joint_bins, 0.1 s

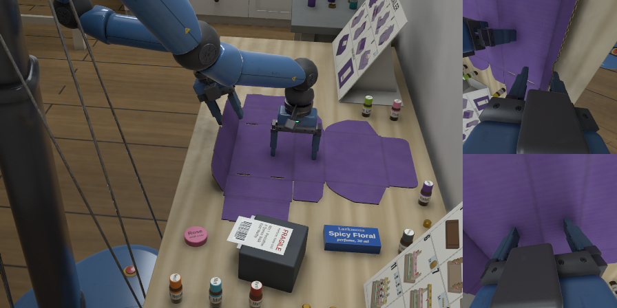R joints -22 29 42 0 -71 -49, 533 -28 15, 0 0 -100, 95 -32 0, 94. L joints -28 -17 106 -5 -66 -79, 383 70 79, 39 -13 -91, -86 29 -41, 46. Torso joints 814. Base. Camera 123 -1149 851, 17 79 -58, 98 -20 2

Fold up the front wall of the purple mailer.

128 129 127 128 128 128 255 130 135 123 130 128 126 123 128 128 128 128
